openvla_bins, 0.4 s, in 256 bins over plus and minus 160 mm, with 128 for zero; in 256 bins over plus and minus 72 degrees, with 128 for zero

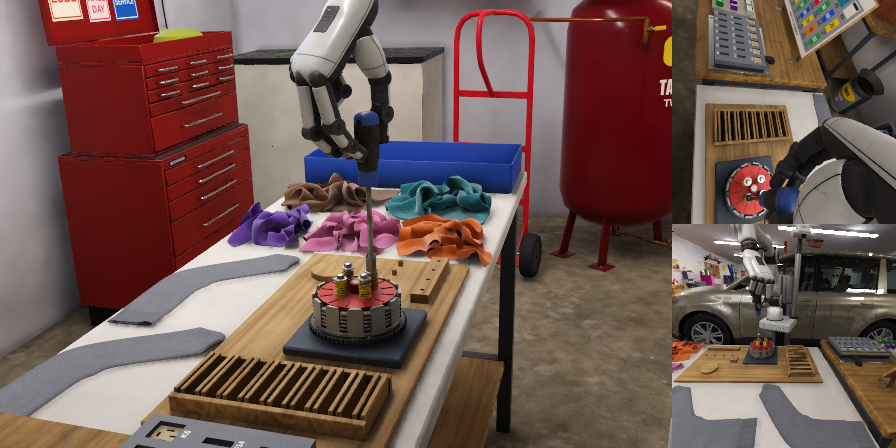R 40 -115 1022, 33 84 44, -80 50 -34, 25, tips 21 43 176, 34 88 178, 9 91 177, -14 60 80, -31 59 73. Base. Camera 506, -4 -95 -30

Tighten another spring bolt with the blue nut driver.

128 128 130 131 192 148 19 128 128 128 128 128 128 128 128 128 128 128 128 128 128 128 128 128 128
